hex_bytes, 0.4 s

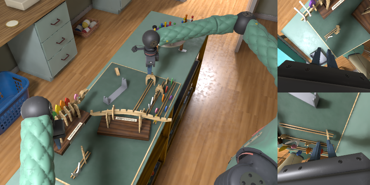R 60 923 1019, 0 100 0, -1 0 100, 21. L -306 793 465, 0 100 0, 97 0 26, 20. Camera 1069, 0 73 68, 100 0 0

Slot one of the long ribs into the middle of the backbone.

78F8BB8228057FF8D7D04801801800800800800D0F
